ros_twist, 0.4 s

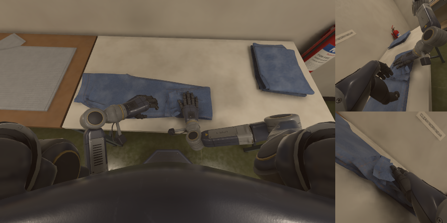R 391 -104 788, 45 -1 -89, 89 0 45, 30, tips 56 104 75, 27 144 97, 4 154 102, -17 145 97, -40 123 85. L 323 79 931, 21 -31 -93, -53 76 -37, 49, tips 15 -15 124, 21 -79 125, 4 -79 125, -12 -80 121, -28 -82 110. Base. Head 0 66. Camera 91 0 1459, 41 0 -91, 0 -100 0

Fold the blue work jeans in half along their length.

right_twist: {linear: {x: 0.022, y: -0.009, z: 0.096}, angular: {x: 0.00, y: 0.07, z: 0.17}}
right_gripper: {position: 0.028}
right_thumb: {thumb_x: -0.008, thumb_y: 0.003, thumb_z: 0.000}
right_index: {index_x: 0.000, index_y: 0.000, index_z: 0.000}
right_middle: {middle_x: 0.000, middle_y: 0.000, middle_z: 0.000}
right_ring: {ring_x: 0.000, ring_y: 0.000, ring_z: 0.000}
right_little: {little_x: 0.000, little_y: 0.000, little_z: 0.000}
left_twist: {linear: {x: 0.035, y: -0.008, z: 0.015}, angular: {x: 0.07, y: 0.04, z: 0.00}}
left_gripper: {position: 0.062}
left_thumb: {thumb_x: 0.000, thumb_y: 0.000, thumb_z: 0.000}
left_index: {index_x: 0.000, index_y: 0.000, index_z: 0.000}
left_middle: {middle_x: 0.000, middle_y: 0.000, middle_z: 0.000}
left_ring: {ring_x: 0.000, ring_y: 0.000, ring_z: 0.000}
left_little: {little_x: 0.000, little_y: -0.006, little_z: 0.000}
cmd_vel: {linear: {x: 0.000, y: 0.000}, angular: {z: 0.000}}
head: {pan: 0.00, tilt: 0.00}
